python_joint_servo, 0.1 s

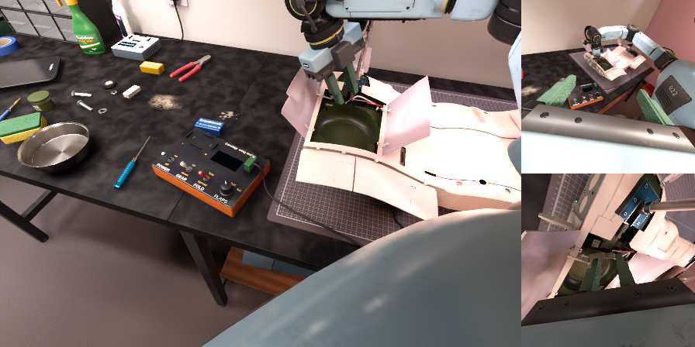R joints 103 60 -110 93 -93 109 35, 402 -454 1003, -32 -37 -87, -2 -92 39, 28. L joints 78 45 -45 90 -42 79 -43, 440 130 1273, -15 -94 -30, -99 14 6, 110. Torso joints 296. Camera 86 -41 1323, 54 -34 -77, -53 -85 0
right.servo_j([1.805, 1.051, -1.921, 1.625, -1.620, 1.903, 0.615])
right.gripper.move(0.028)
left.servo_j([1.366, 0.787, -0.784, 1.568, -0.737, 1.379, -0.743])
left.gripper.move(0.110)
torso.move(0.296)

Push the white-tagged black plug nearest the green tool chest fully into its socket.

right.servo_j([1.804, 1.055, -1.921, 1.632, -1.628, 1.899, 0.627])
